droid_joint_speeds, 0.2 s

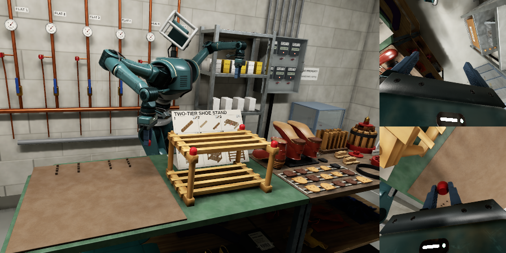R joints 59 123 -84 108 -80 66 -24, 178 -599 177, 0 -1 -100, 13 -99 1, 27. L joints -18 126 35 103 126 -93 31, 390 334 417, 0 0 -100, 0 100 0, 110. Torso joints 446. Base. Camera 680 -1562 578, -30 91 -28, 94 33 7

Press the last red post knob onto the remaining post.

[-0.03, -0.01, 0.69, 0.18, 0.15, 0.57, -0.33, 1.00, 0.00, 0.00, 0.00, 0.01, 0.00, 0.00, 0.00, 0.00, 0.002, 0.000, 0.000, 0.00]
